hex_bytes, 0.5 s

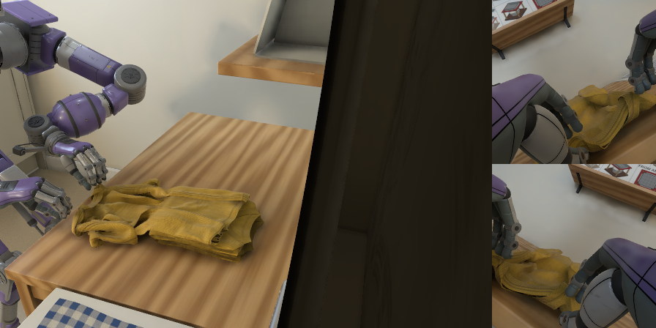R -401 551 746, 64 76 14, 77 -64 -2, 19, tips 15 30 124, 21 63 125, 4 64 125, -12 64 122. L -375 552 867, 51 76 -40, -70 64 32, 20, tips 15 -30 124, 21 -64 125, 4 -64 125, -13 -64 122. Base. Camera 592, 2 49 87, 100 -3 0

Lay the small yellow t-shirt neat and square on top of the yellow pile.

80C8387138D67CC820CCE8008008008008008008008008008008008008157B37137397D87DECAD800800800800800800800800800800800800800800800
